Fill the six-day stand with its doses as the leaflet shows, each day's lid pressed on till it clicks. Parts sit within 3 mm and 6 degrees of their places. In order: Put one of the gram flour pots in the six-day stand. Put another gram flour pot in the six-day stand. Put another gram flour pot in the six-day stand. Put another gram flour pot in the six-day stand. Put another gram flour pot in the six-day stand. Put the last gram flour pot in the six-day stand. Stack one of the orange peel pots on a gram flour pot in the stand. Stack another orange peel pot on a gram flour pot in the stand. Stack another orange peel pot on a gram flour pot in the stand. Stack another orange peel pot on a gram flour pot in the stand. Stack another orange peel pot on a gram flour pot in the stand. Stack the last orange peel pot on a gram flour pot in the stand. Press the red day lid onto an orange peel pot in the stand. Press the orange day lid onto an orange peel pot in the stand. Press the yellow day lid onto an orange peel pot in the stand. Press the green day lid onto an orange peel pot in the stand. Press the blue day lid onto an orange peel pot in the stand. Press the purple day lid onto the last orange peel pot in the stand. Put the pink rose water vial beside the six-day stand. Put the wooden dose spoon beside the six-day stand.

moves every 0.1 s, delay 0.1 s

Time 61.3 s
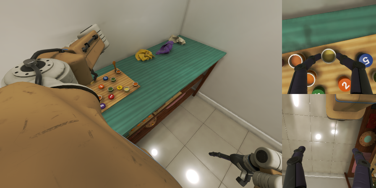C552 R606655258500600500433500575126t500426646i500574647e565604205 L401640398485596524584500554036t500526646i500473646e453545356 E548551

L499483498i500514496
L498469496
L493463484500496500500
L486464472500492500500
L479467464500490500500
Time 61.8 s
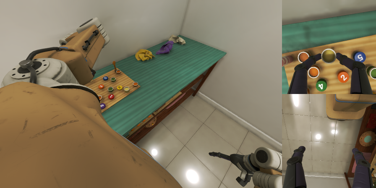C552 R606655258500600500433500575126t500426646i500574647e565604205 L400630395484596524583500556035t500525645i500474646e455539357 E548551

L476471459500489500500
L474474457500488499500
L474477457499488499500
L473483456499488500500
L471489455499487500500
